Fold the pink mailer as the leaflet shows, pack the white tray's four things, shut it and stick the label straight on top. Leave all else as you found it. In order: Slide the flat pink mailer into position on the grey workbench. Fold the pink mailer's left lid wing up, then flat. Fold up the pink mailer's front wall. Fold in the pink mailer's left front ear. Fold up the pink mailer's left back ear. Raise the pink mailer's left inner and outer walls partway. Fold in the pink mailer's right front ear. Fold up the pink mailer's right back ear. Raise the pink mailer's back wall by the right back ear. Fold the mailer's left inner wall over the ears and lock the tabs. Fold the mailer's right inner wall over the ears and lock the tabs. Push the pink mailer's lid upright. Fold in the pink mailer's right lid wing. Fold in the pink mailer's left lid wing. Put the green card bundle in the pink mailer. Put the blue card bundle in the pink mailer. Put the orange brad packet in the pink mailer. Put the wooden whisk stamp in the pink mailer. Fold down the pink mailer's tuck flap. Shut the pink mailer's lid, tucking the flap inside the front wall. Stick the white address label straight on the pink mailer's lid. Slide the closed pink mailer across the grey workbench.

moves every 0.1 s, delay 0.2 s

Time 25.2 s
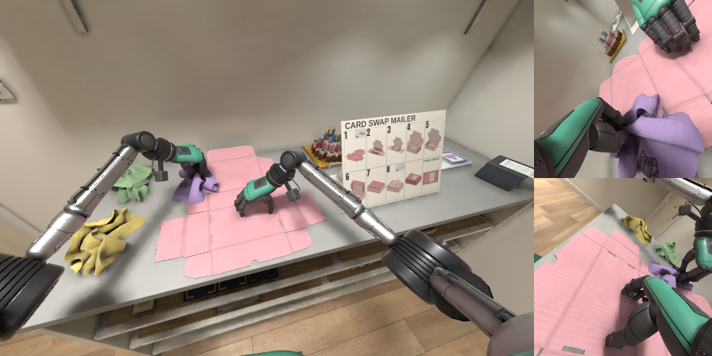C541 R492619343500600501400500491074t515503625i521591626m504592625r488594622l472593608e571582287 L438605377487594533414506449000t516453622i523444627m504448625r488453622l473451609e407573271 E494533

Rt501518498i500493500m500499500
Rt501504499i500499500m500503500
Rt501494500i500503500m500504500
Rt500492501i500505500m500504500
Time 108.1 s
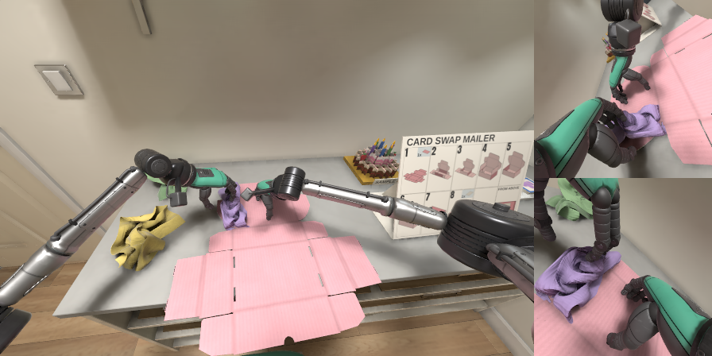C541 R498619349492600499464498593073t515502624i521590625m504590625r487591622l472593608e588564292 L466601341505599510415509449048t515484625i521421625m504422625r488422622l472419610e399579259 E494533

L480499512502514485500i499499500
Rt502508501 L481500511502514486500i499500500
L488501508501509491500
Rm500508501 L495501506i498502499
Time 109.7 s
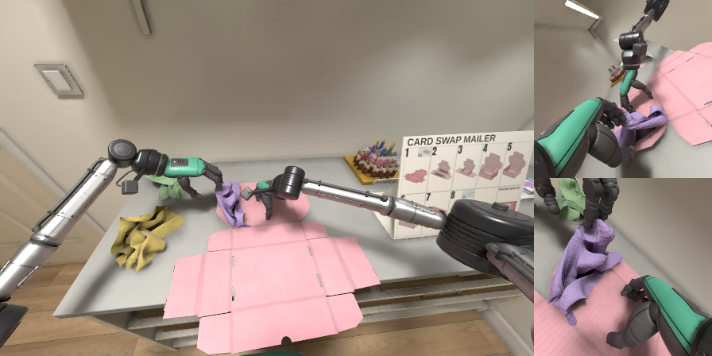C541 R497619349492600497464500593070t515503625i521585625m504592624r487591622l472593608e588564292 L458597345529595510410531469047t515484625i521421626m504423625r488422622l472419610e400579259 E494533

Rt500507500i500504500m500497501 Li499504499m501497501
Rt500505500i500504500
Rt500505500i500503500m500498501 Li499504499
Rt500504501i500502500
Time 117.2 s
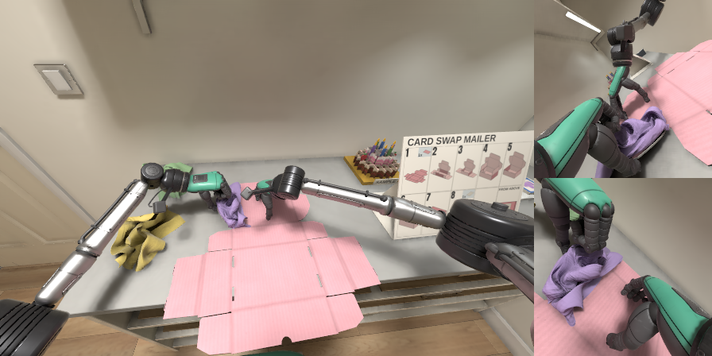C541 R497619349492600497464500593074t515502624i521590626m504591624r487591622l472593608e588564291 L471609347542590512413544476031t511505623i521458564m505460564r490462559l479462554e409586260 E494533

L512493504t509498501e501497505
L512496503500501499500t511497501
L511497503500500498500t512498500
L510498503500500498500t509499500
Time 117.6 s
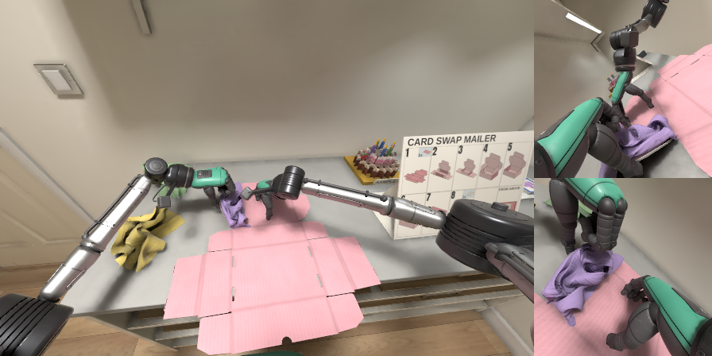C541 R497619349492600497464500593074t515502624i521590626m504591624r487591622l472593608e588564291 L475606348542590512413544477034t518508623i521458564m505460564r490462559l479462554e410585262 E494533

Lt504499500
Lt496499501
hold
hold
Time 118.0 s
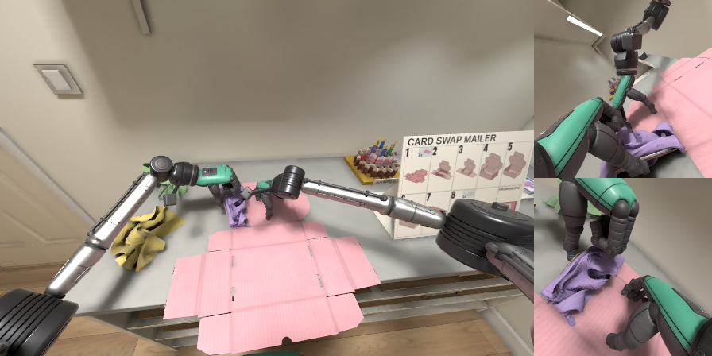C541 R497619349492600497464500593074t515502624i521590626m504591624r487591622l472593608e588564291 L478604348544589512414545477036t526510623i521458564m505460564r490462559l479462554e411585262 E494533

hold
hold
hold
L504500506
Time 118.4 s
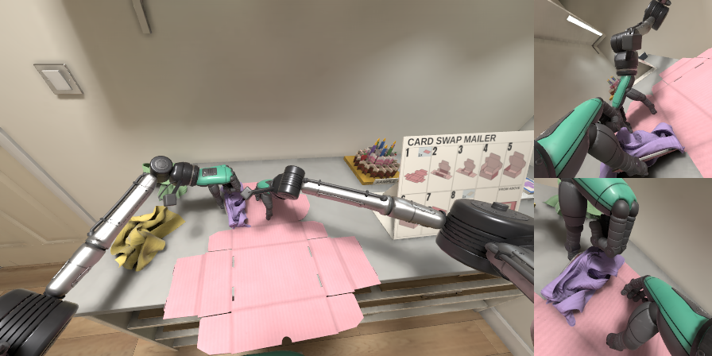C541 R497619349492600497464500593074t515502624i521590626m504591624r487591622l472593608e588564291 L478604348544589512414545477037t523511623i521458564m505460564r490462559l479462554e411585262 E494533

L508499509t498498500
L510498511t498499500
L510498510500500499500t498499500
L509498509
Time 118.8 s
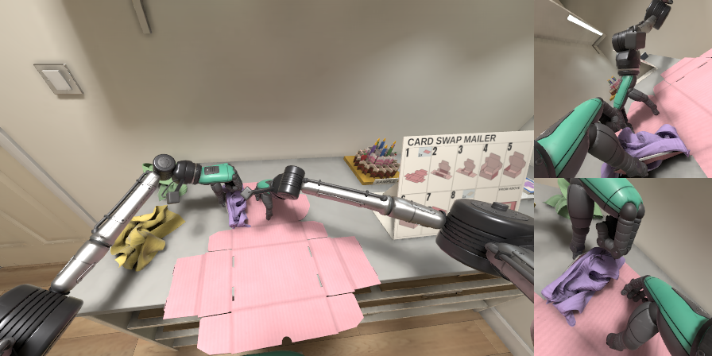C541 R497619349492600497464500593074t515502624i521590626m504591624r487591622l472593608e588564291 L480604350544589512414545477038t522512622i521458564m505460564r490462559l479462554e413585264 E494533

L509499508500500499500t498498501
L509500507500500498500
L507501506t499496501
L504501505
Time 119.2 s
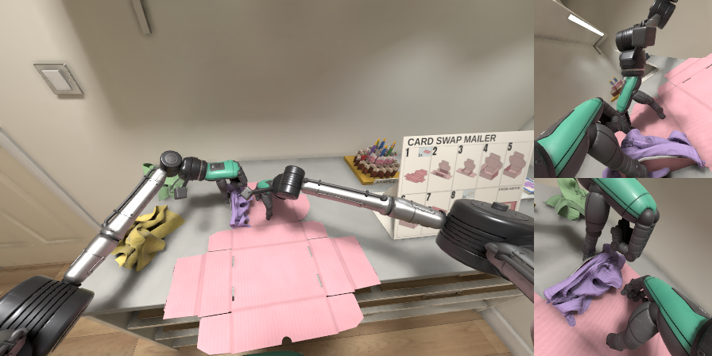C541 R498619349492600497464500593074t515502624i521590626m504591624r487591622l472593608e588564291 L484603353545588512415547477041t522515622i521458564m505460564r490462559l479462554e416584267 E494533

hold
hold
Lt498497501
Lt499497501
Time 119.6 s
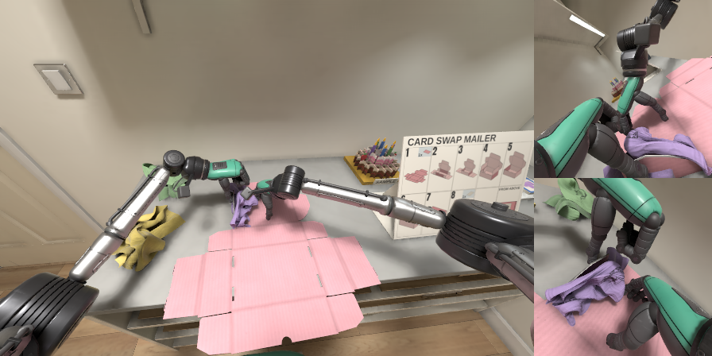C541 R497619349492600497464500593074t515502624i521590626m504591624r487591622l472593608e588564291 L485602353546588512415547477040t523514622i521458564m505460564r490462559l479462554e417584268 E494533

hold
Lt499496502
hold
Lt498497501
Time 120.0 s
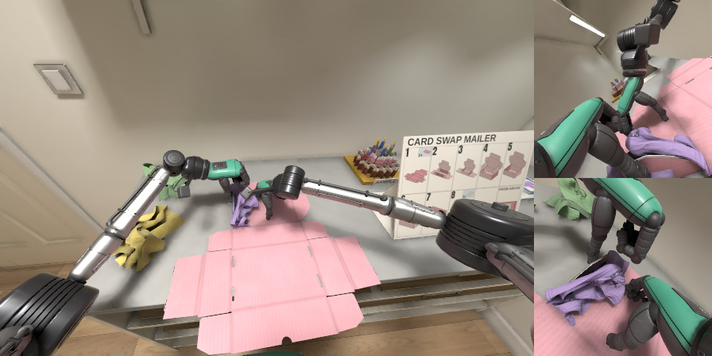C541 R497619349492600497464500593074t515502624i521590626m504591624r487591622l472593608e588564291 L485602353546588512415547477040t523514622i521458564m505460564r490462559l479462554e417584267 E494533

Lt497497501
L497502501t496498500
L490501499t497497501
L484500497t498497501
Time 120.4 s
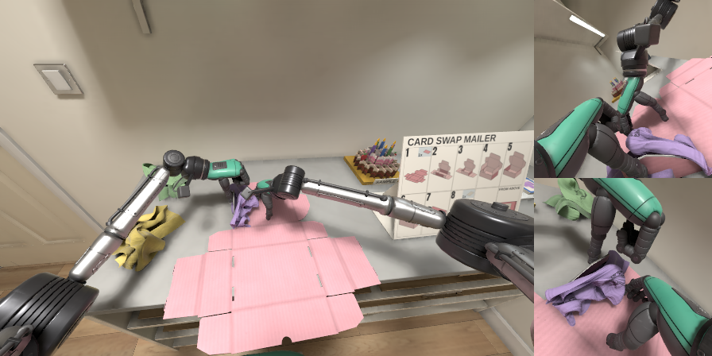C541 R497619349492600497464500593074t515502624i521590626m504591624r487591622l472593608e588564291 L484602353546588512415547477040t521514622i521458564m505460564r490462559l479462554e417584267 E494533

L481499497500500499500t498497501
L479500496t498499500
L475503494501499497500t498500500
L471504492501499496500t498500500
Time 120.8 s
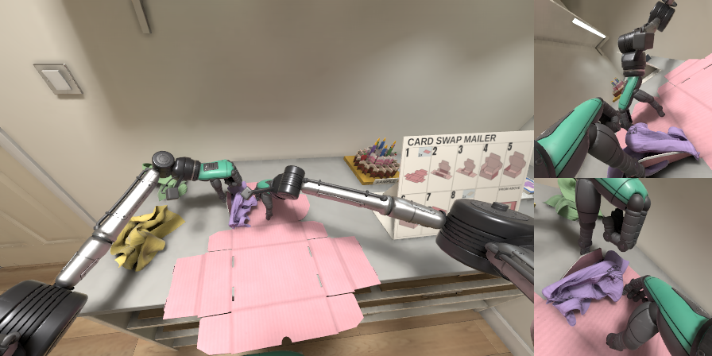C541 R497619349492600497464500593074t515502624i521590626m504591624r487591622l472593608e588564291 L477602351547588513415548477038t518512623i521458564m505460564r490462559l479462554e413585264 E494533

L469506491501499495500
L469506492501499495500
L469506492501499496500
L471505493500499496500
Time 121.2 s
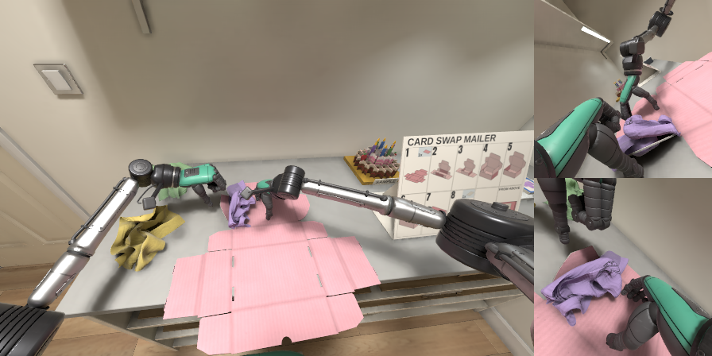C541 R497619349492600497464500593074t515502624i521590626m504591624r487591622l472593608e588564291 L465603347552584516419554477038t516512623i521458564m505460564r490462559l479462554e407587256 E494533

L475505494500499496500
L482504496e492499492
L491503499500500499500e495498496
hold
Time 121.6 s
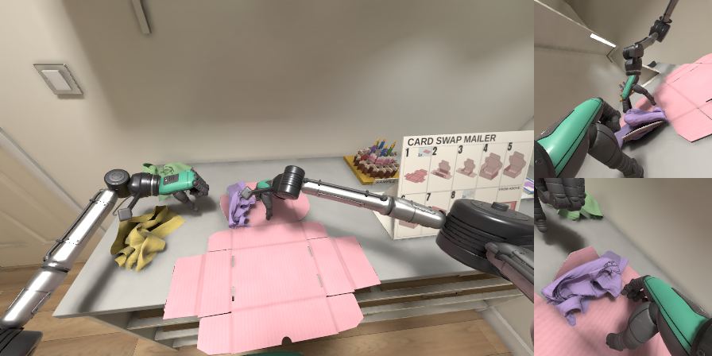C541 R497619349492600497464500593074t515502624i521590626m504591624r487591622l472593608e588564291 L454604344556581518422558476038t516512623i521458564m505460564r490462559l479462554e404588251 E494533

hold
hold
Lt499491501i499506519m500504525r501505523l503505518
Lt499486501i500498546m499488555r499489555l500494544
Lt500485501i501478557m499480555r497475557l493475550
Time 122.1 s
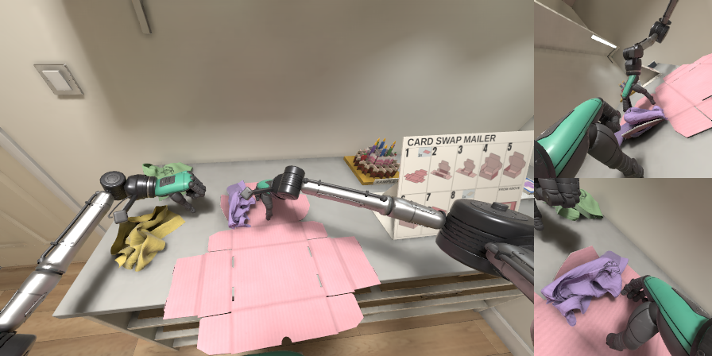C541 R497619349492600497464500593074t515502624i521590626m504591624r487591622l472593608e588564291 L454605344556581518423559476037t516511623i521459564m505460565r490463560l479463555e403587251 E494533

Lt500489500i502475538m499475532r497474535
Lt500492500i500486514m499491509r498488511
Lt500494500
Lt500494500
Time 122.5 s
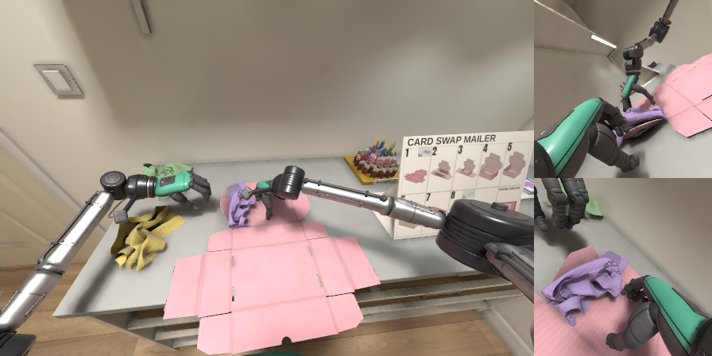C541 R497619349492600497464500593074t515502624i521590626m504591624r487591622l472593608e588564291 L454605344556581517423559476037t515494624i521442624m504442625r488443621l473442608e403587251 E494533

Lt500493500i500501500
Lt500489500
Lt500486500
Lt500483500
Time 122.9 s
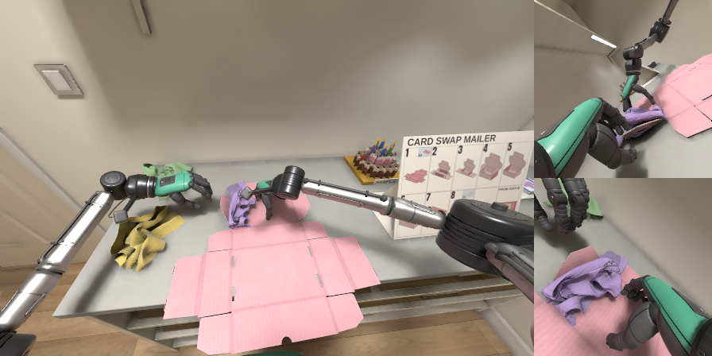C541 R497619349492600497464500593074t515502624i521590626m504591624r487591622l472593608e588564291 L454605344556581517423559476028t515485625i521443625m504443625r487443622l473440609e403587251 E494533

Lt500485500
Lt501491498i500505499m500502500
Lt500498499i500501500m501500500
Lt500495499i500501500m500501500
